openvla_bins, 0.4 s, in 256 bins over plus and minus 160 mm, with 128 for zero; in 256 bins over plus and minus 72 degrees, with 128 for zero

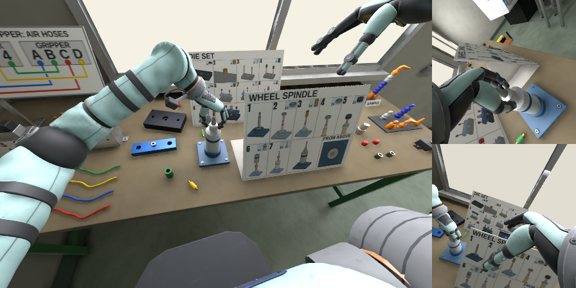R 215 -165 273, -50 53 68, -1 -79 62, 81, tips 13 -10 103, 18 89 104, 3 90 105. L -10 -62 463, -5 62 79, -100 -2 -4, 30, tips 13 -18 104, 21 -61 105, 5 -61 105. Base. Head -15 44. Camera 491, 4 -61 -79

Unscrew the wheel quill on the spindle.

128 128 128 128 128 128 255 128 128 128 128 128 128 128 128 128 128 127 128 127 158 165 64 128 125 128 128 133 128 128 132 128 128 128 128 128 128
